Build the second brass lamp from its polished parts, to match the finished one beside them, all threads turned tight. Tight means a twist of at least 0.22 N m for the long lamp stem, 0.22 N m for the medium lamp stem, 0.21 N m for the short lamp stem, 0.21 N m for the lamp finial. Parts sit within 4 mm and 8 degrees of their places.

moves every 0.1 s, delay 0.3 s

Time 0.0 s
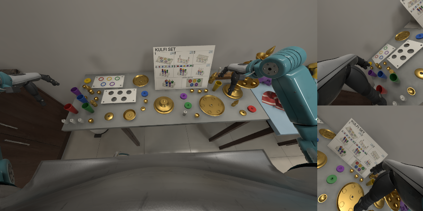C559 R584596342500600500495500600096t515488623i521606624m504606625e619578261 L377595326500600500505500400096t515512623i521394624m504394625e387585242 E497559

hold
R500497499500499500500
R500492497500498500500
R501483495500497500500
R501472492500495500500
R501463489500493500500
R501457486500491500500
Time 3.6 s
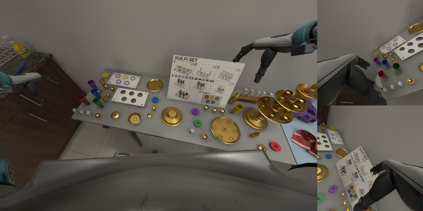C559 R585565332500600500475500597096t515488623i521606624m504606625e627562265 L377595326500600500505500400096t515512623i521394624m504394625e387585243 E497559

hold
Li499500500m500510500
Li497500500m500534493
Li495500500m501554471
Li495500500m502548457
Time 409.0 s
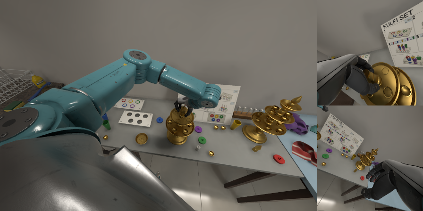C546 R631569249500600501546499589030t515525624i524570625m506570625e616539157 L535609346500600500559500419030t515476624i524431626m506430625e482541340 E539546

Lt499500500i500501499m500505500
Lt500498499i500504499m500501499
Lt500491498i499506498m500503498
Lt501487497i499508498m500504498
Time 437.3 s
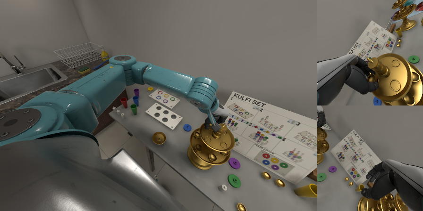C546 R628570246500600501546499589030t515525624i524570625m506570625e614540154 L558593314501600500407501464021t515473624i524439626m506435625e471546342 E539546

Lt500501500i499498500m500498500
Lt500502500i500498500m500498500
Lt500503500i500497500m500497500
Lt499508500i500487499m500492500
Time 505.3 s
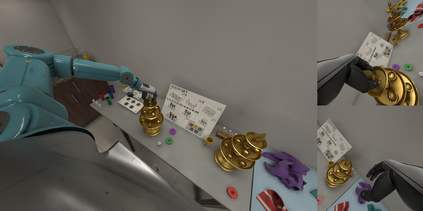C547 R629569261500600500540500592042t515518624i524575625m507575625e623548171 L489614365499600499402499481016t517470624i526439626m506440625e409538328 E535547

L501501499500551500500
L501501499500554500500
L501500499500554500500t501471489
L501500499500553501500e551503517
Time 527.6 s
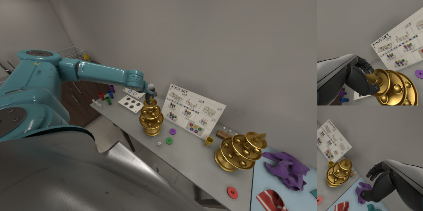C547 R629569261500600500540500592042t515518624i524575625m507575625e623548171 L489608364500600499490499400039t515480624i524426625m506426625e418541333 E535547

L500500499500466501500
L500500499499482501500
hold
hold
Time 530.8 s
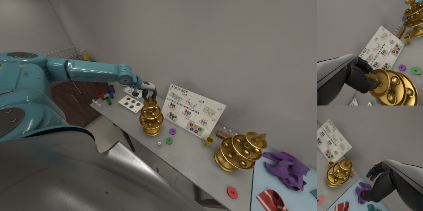C547 R630569261500600500540500592042t515518624i524575625m507575625e623548171 L489609364499600500411499453019t516470624i524437625m506436625e405539324 E535547

L500500500500543500500
L500500500500549500500
L500500500500554500500
L501500500500555500500t499485496
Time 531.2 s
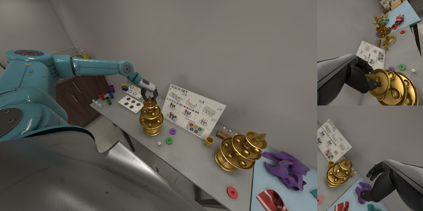C547 R630569261500600500540500592042t515518624i524575625m507575625e623548171 L489609364499600501401499514019t516470624i524437625m506436625e411540329 E535547

L501500500500556501500
L501500500500556501500
L501500499500556501500e549498512
L501500499500554501500
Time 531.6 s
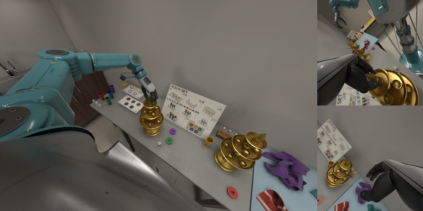C547 R630569261500600500540500592042t515518624i524575625m507575625e623548171 L489609364501600501433500574019t516470624i524437625m506436625e429543338 E535547

L501500500500548501500
L500500499500540501500e526496503
L500500499501524501500
hold
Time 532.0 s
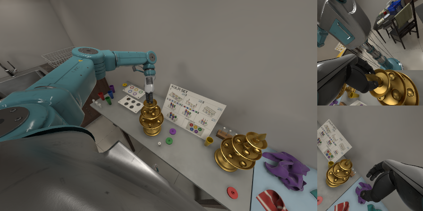C547 R629569261500600500540500592042t515518624i524575625m507575625e623548171 L489609364502600499514500599019t516470624i524437625m506436625e447543342 E535547

Lt498485495m501506498
hold
Lt498488497i499505499m500505499
Lt500496499i500502499m499502499
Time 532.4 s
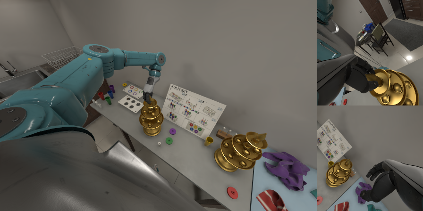C547 R630569261500600500540500592042t515518624i524575625m507575625e623548171 L489609364501600500534500594019t516471624i524437625m506436625e450541342 E535547

Lt501500500i500499500m499500500
Lt501501500m500499500
Lt500501500i500498500m500498500
Lt500502500i500497500m500497500
L500500500t499505500i500493500m500494500
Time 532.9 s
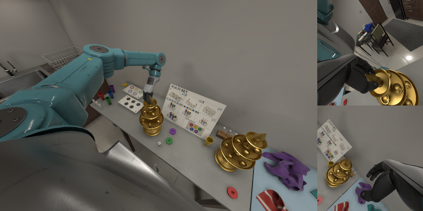C547 R629569261500600500540500592042t515518624i524575625m507575625e623548171 L489609364501600500534500594022t516473625i524436625m506435625e450541342 E535547

Lt499508500i500492500m500493500
Lt499506500
hold
hold
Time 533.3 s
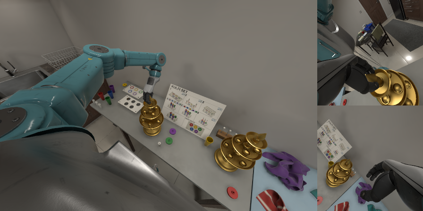C547 R629569261500600500540500592042t515518624i524575625m507575625e623548171 L489609364501600500534500594030t516476625i524431625m506431625e450541342 E535547

Lm501499500
hold
L500500500500495500500
L500500500500487500500
L500500500500476500500
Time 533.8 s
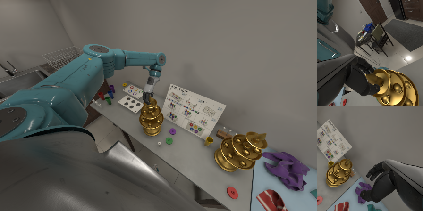C547 R629569261500600500540500592042t515518624i524575625m507575625e623548171 L489608364501600500533500594039t515481625i524427625m507426625e450541342 E535547

L499500500500465500500
L499500500500456500500e469500496
L499500499500450500500
L500500499500448499500
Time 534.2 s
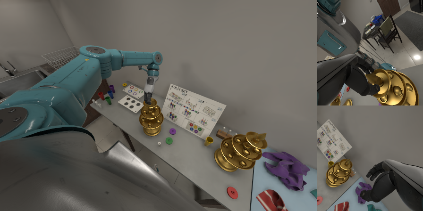C547 R629569261500600500540500592042t515518624i524575625m507575625e623548171 L489609364500600501501499600039t515481625i524427625m507426625e445543342 E535547

L500500500500448499500e453496485
L500499500500448499500
L500499500500448499500
L500500499500450499500
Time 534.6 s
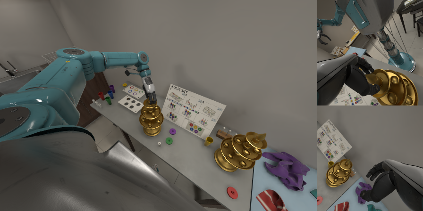C547 R630569261500600500540500592042t515518624i524575625m507575625e623548171 L489609364499600501425499566039t515481625i524427625m507426625e427542337 E535547

L500500499500452499500
L500500500500457499500t500499500
L501499500500463499500
L501500499500466500500
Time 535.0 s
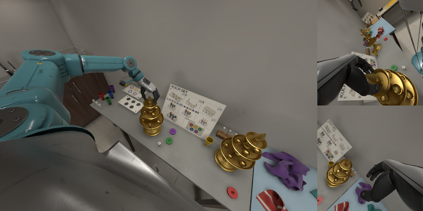C547 R630569261500600500540500592042t515518624i524575625m507575625e623548171 L489609364499600500400499507039t515481625i524427625m507426625e410540328 E535547

L501500499500466500500
L501500499500466499500
L500500500500466499500
L500500501500462500500
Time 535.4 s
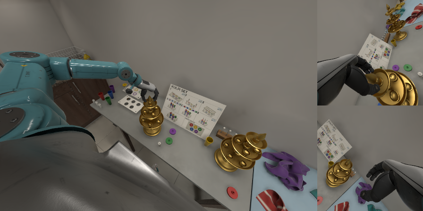C547 R630569261500600500540500592042t515518624i524575625m507575625e623548171 L489609363499600500413499450039t515480625i524427625m507426625e405540324 E535547

L501500501501457500500e515501512
L501499502501452500500
L501499502501449500500
L500500501500448500500e541503524
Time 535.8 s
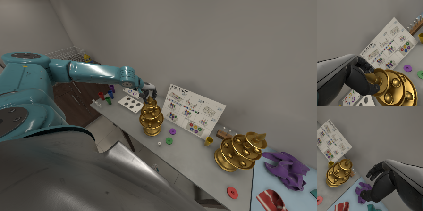C547 R630569261500600500540500592042t515518624i524575625m507575625e623548171 L489609363499600499448499415039t515480625i524427625m507426625e408540326 E535547

L500500501500447500500
L500500501500450501500
L500501499499456501500
L500500499499467501500e529503509
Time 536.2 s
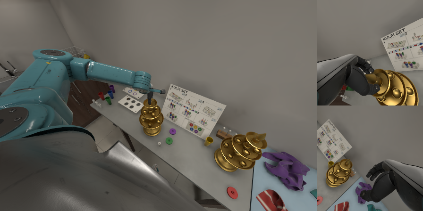C547 R629569261500600500540500592042t515518624i524575625m507575625e623548171 L489609364501600500530500405039t515480625i524427625m507426625e423542335 E535547

L500500499500483501500
hold
hold
hold
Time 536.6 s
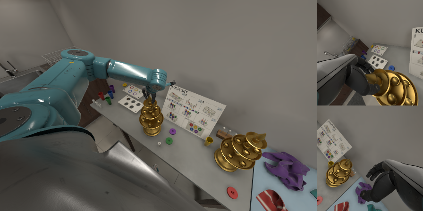C547 R629569261500600500540500592042t515518624i524575625m507575625e623548171 L489609364500600500564500424039t515480625i524427625m507426625e435544340 E535547

Lt500495500i499505500m500505500
hold
Lt500495500i500505500m500505500
Lt500495500i500505500m500505500
Lt500496500i500505500m500505500
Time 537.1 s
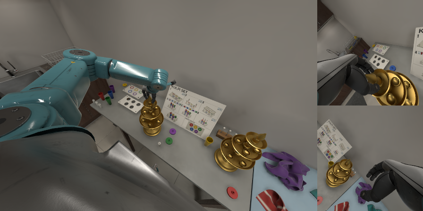C547 R629569261500600500540500592042t515518624i524575625m507575625e623548171 L489609364500600500564500423030t515476625i524431625m507430625e435544340 E535547

Lt500495500i500505500m500505500
Lt499500500i500505500m500501500
Lt500495499i500502500m499503499
Lt501489497i499504499m499505498
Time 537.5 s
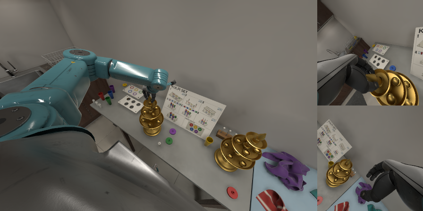C547 R630569261500600500540500592042t515518624i524575625m507575625e623548171 L489609364500600500564500423022t515473625i524436626m507434626e435544340 E535547

Lt501486496i499505498m499507497
L500500500500501500500
L500500500500502500500t501486496i499507497m500508497
L499500500500507500500i499507498
L500500500500516500500
L500500500500529500500
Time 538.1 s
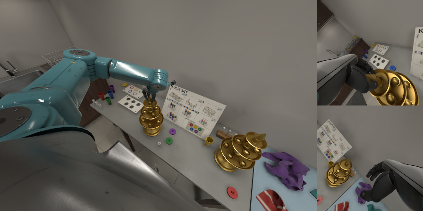C547 R630569261500600500540500592042t515518624i524575625m507575625e623548171 L489609364500600500563500422020t516471624i524436625m506435625e435544340 E535547

L500500500500544500500
L500500500500554500500t500485496i499507498e454493480
L500500500500557500500t500484495i499508498
L500500500500555500500
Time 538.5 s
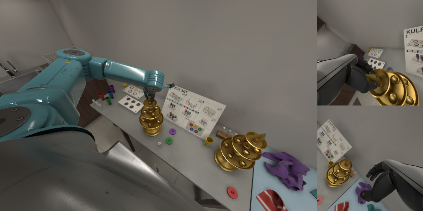C547 R629569261500600500540500592042t515518624i524575625m507575625e623548171 L489609364500600500526500403019t516471624i524437625m506436625e425543336 E535547

L500500500500551499500
L500500500499546499500
L500500500499541500500
L500500500500537500500
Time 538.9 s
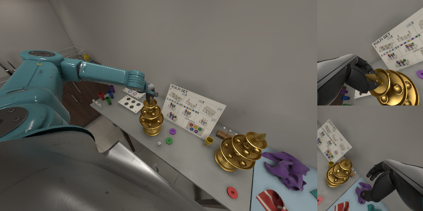C547 R630569261500600500540500592042t515518624i524575625m507575625e623548171 L489609364499600500456500410019t516471624i524437625m506436625e408540326 E535547

L500500500500534499500
L500500500500534500500
L500500500500535500500e509498508
L500500500500535500500
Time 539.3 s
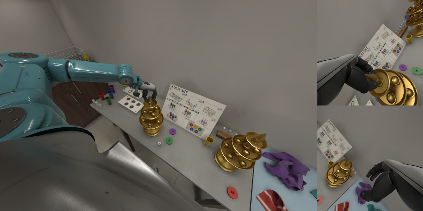C547 R630569261500600500540500592042t515518624i524575625m507575625e623548171 L489609364499600500411499455019t516471624i524437625m506436625e405540324 E535547

L500500500500535500500
L500500500500537500500
L501499500500535499500
L501499499500521499500
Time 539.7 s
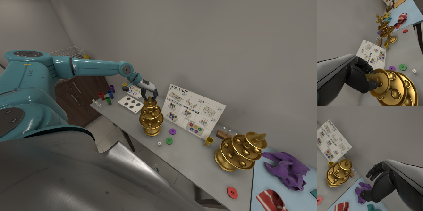C547 R629569261500600500540500592042t515518624i524575625m507575625e623548171 L489609364499600500400499498019t516471624i524437625m506436625e410540328 E535547

hold
hold
hold
Lt499489497i499505498m500505498
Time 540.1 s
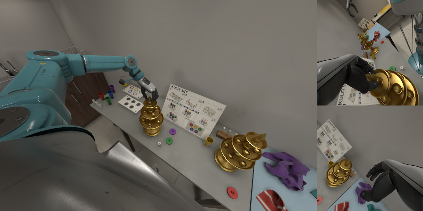C547 R630569261500600500540500592042t515518624i524575625m507575625e623548171 L489609364501600500407501537019t516471624i524437625m506436625e416541331 E535547

Lt500497500i500501500m500501500
Lt500501500i500499500m500499500
Li500498500m500498500
L500500500t500501500i500498500m500498500
Lt500501500i500497500m500497500
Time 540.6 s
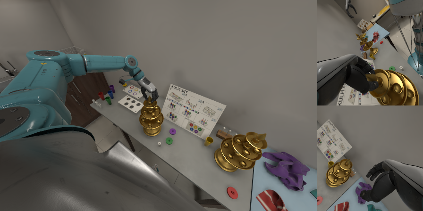C547 R630569261500600500540500592042t515518624i524575625m507575625e623548171 L489609364501600500407500536021t516473625i524437625m506436625e416541332 E535547

Lt500505500i500493500m500494500
Lt500508499i500492500m500493500
Lt499505500
hold
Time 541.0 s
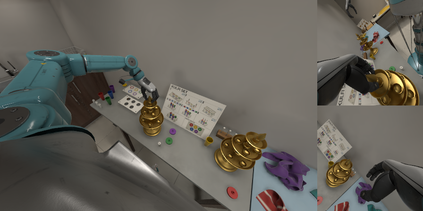C547 R630569261500600500540500592042t515518624i524575625m507575625e623548171 L489609364501600500407500536028t516475625i524433625m506432625e416541332 E535547

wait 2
L500500500500499500500
L500500500500491500500
L500500500500484501500
L500500499500481500500
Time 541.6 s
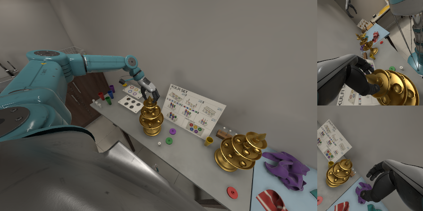C547 R629569261500600500540500592042t515518624i524575625m507575625e623548171 L489609364500600500406500534039t515480625i524427625m506427625e415541332 E535547

L500500499500482500500
L500500500500489500500
hold
hold
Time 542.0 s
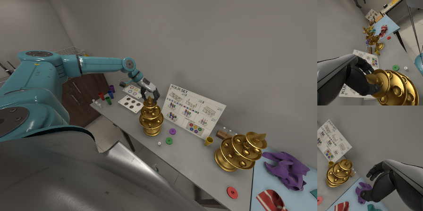C547 R630569261500600500540500592042t515518624i524575625m507575625e623548171 L489609364500600500401500511039t515480625i524427625m506427625e411541329 E535547

hold
Lt500494500i500504500m500503500
Lt500492500i500505500m500505500
Li500505500m500505500
Lt500494500i500505500m500505500
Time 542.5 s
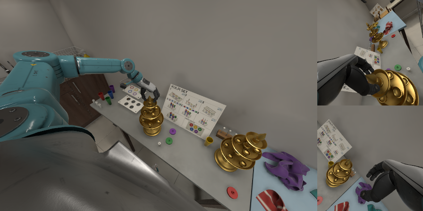C547 R630569261500600500540500592042t515518624i524575625m507575625e623548171 L489609364500600500400500508037t515479625i524427625m506427625e410541328 E535547

Lt500495500i500505500m500505500
Lt500500499i500505500m500505500
Li500506500m500505500
Li500506500m500500499
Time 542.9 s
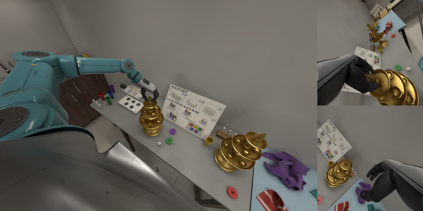C547 R630569261500600500540500592042t515518624i524575625m507575625e623548171 L489609364500600500400500508022t515472625i524435626m506434626e410541328 E535547

Lt501488498i499504499m500504498
Lt502473492i498509496m500510495
Lt503470489i497511495m500512495
Lt503472490
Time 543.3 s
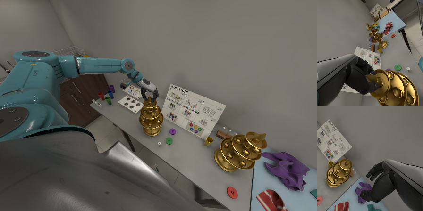C547 R629569261500600500540500592042t515518624i524575625m507575625e623548171 L489609364500600500400500508020t515472624i524438626m506436625e410541328 E535547

L501499500500503500500i498513496m499513495
L500499500500515500500
L500499500500524500500
L501499500500517500500t502471489i497514495m500514494
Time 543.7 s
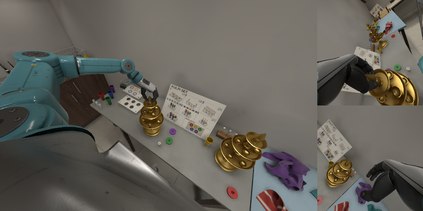C547 R630569261500600500540500592042t515518624i524575625m507575625e623548171 L489609364500600500401500513018t516470624i524438625m506436625e410541328 E535547

Lt501471488m500514494
Lt501467486i497516494m499516493
L501499499500500500500t502464483i496518492m499517492
L501499500500503500500t502463483
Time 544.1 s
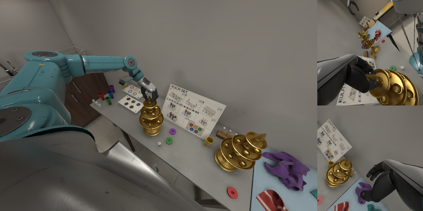C547 R630569261500600500540500592042t515518624i524575625m507575625e623548171 L489609364500600500405500532018t517470624i524438626m506437625e414542331 E535547

L501499500500512500500m500517492
L501499500500519500500
L501499500500514500500
hold
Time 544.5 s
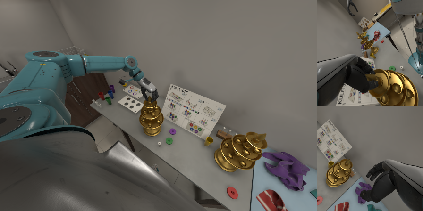C547 R630569261500600500540500592042t515518624i524575625m507575625e623548171 L489609364500600500408500539017t516470624i523438625m505437625e416542332 E535547

hold
L501499500500511500500
L501499500500521500500
L501499500500516500500
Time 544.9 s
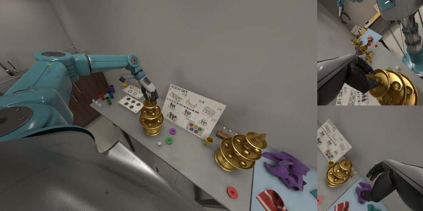C547 R630569261500600500540500592042t515518624i524575625m507575625e623548171 L489609364500600500414500552017t517470624i523438625m505437625e419543333 E535547

Lt500464483
hold
hold
hold
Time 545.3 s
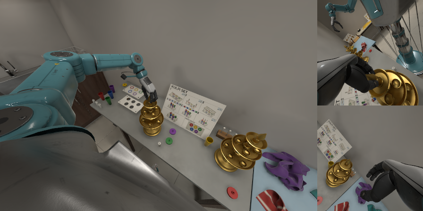C547 R630569261500600500540500592042t515518624i524575625m507575625e623548171 L489609364500600500425500566017t518470624i523438625m505438625e424543336 E535547

L500499500500512500500e511497505
L500499500500521500500
L501499500500515500500t498464483
L501499499500506500500
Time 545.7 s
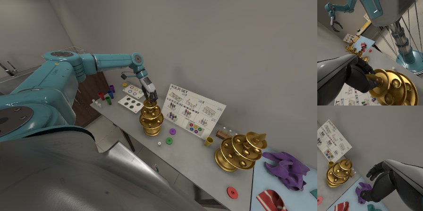C547 R630569261500600500540500592042t515518624i524575625m507575625e623548171 L489609364500600501433500574017t517469624i523438625m505437625e425543336 E535547

hold
hold
hold
L501499500500511500500
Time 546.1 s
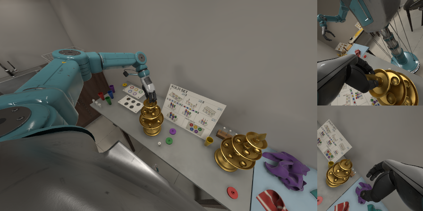C547 R630569261500600500540500592042t515518624i524575625m507575625e623548171 L489609364500600501440500580017t517469624i523438625m505437625e429543338 E535547

L501499500500520500500
L501499500500516500500t497464483
hold
hold
L501499499500512500500
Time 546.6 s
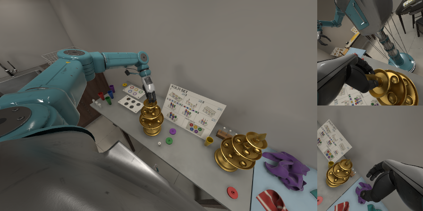C547 R630569261500600500540500592042t515518624i524575625m507575625e623548171 L489609364500600500454500589017t517469624i523438625m505437625e434544339 E535547

L501499499500521500500t496464483
L501499500500516500500
hold
Lt494465483
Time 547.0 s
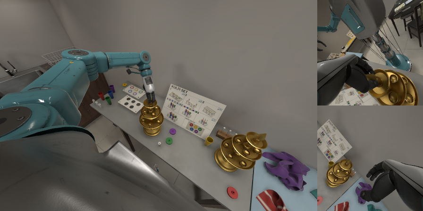C547 R630569261500600500540500592042t515518624i524575625m507575625e623548171 L489609364501600500470500596017t517469624i523438625m505438625e438544340 E535547

hold
hold
L501499499500512500500
L501499499500521500500e518498504
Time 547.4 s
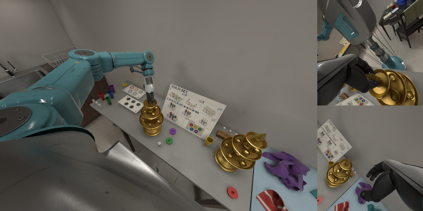C547 R630569261500600500540500592042t515518624i524575625m507575625e623548171 L489609364501600500475500597017t518469624i523437625m505438625e439544340 E535547

L501499499500517501500t493465483
hold
L500499499
Lt491465483m501516493
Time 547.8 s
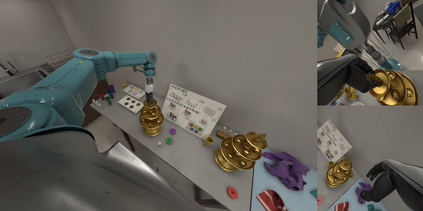C547 R629569261500600500540500592042t515518624i524575625m507575625e623548171 L489609364500600500494500600017t519469624i522437625m505438625e443544341 E535547

hold
hold
L500499499500512500500t490465483i499519493
L500499499500522500500
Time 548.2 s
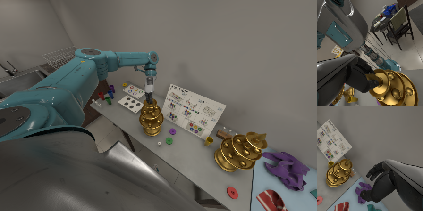C547 R629569261500600500540500592042t515518624i524575625m507575625e623548171 L489609364500600500495500600017t518469624i523437625m505438625e443544341 E535547

L500499499500517500500
Lt489465483i496516494
L501499499500503500500i496513495m500517492
L501499499
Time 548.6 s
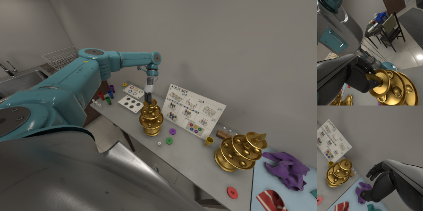C547 R629569261500600500540500592042t515518624i524575625m507575625e623548171 L488609364500600500513500599016t518469624i526440625m506437625e447544341 E535547

hold
hold
L501499499500512500500
L501499499500521500500
L502499499500516500500e511495502
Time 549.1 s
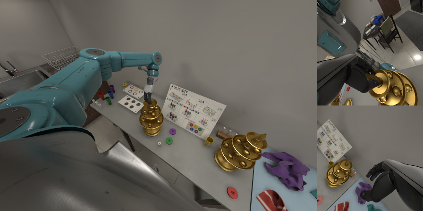C547 R630569261500600500540500592042t515518624i524575625m507575625e623548171 L488609364500600500515500599016t518469624i525440625m506437625e447544342 E535547

L501499499500507500500
L501499499500503500500
hold
hold
